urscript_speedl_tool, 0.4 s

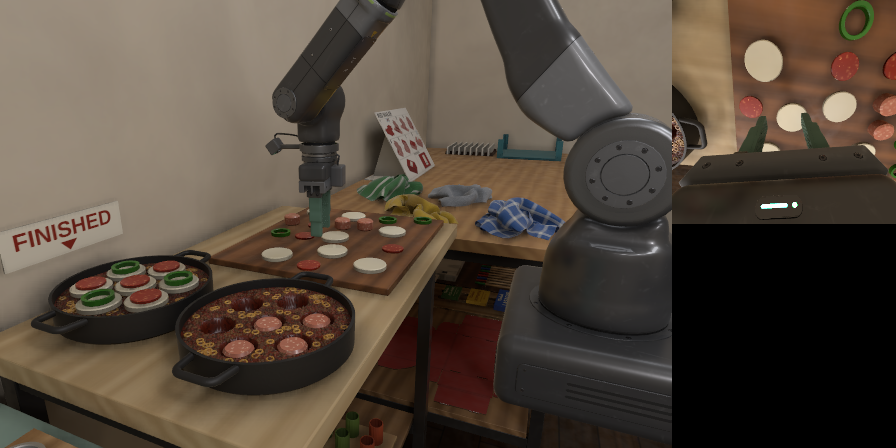R -31 246 812, 0 100 0, 22 0 98, 49. Base. Camera 320, 0 29 96, 100 1 0

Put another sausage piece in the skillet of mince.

speedl(in_tool([-0.006, 0.229, 0.000, 0.00, 0.00, 0.00]), a=5)
rq_move(142)
set_base([0.000, 0.000, 0.000])
